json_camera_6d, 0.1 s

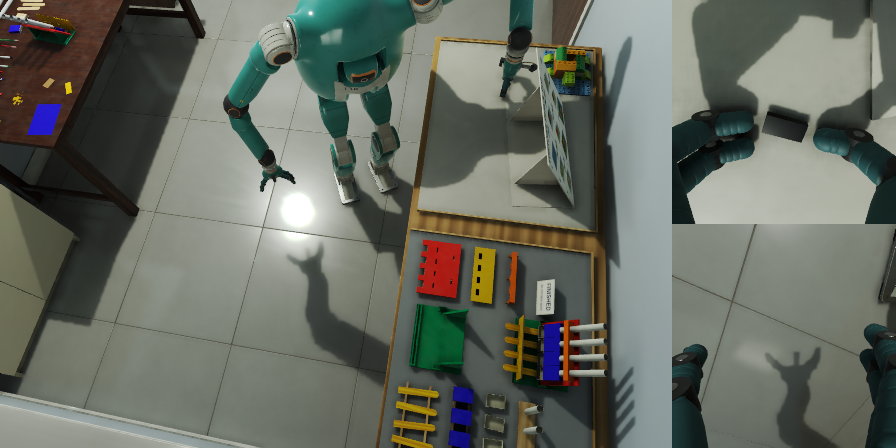R -264 -179 2270, 10 41 91, 96 -29 3, 126, tips 0 -75 146, 12 74 147, -12 74 147. L 616 -501 1824, 10 40 91, -35 87 -35, 44, tips 0 31 129, 12 -30 130, -12 -30 130. Base. Camera 2304, -10 -40 -91
{"right": {"position": [-0.264, -0.179, 2.270], "rotation": [-0.278, -0.866, 0.415, 0.956, -0.292, 0.029], "gripper": 0.126, "thumb": [0.000, -0.075, 0.146], "index": [0.012, 0.074, 0.147], "middle": [-0.012, 0.074, 0.147]}, "left": {"position": [0.616, -0.501, 1.824], "rotation": [0.930, 0.283, -0.233, -0.351, 0.870, -0.347], "gripper": 0.044, "thumb": [0.000, 0.031, 0.129], "index": [0.012, -0.030, 0.130], "middle": [-0.012, -0.030, 0.130]}, "base": [0.000, 0.000, 0.000]}

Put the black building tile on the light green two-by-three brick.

{"right": {"position": [-0.264, -0.179, 2.270], "rotation": [-0.278, -0.866, 0.415, 0.956, -0.292, 0.030], "gripper": 0.126, "thumb": [0.000, -0.075, 0.146], "index": [0.012, 0.074, 0.147], "middle": [-0.012, 0.074, 0.147]}, "left": {"position": [0.617, -0.500, 1.827], "rotation": [0.931, 0.284, -0.231, -0.352, 0.868, -0.350], "gripper": 0.023, "thumb": [0.000, 0.020, 0.129], "index": [0.012, -0.019, 0.131], "middle": [-0.012, -0.019, 0.131]}, "base": [0.000, 0.000, 0.000]}
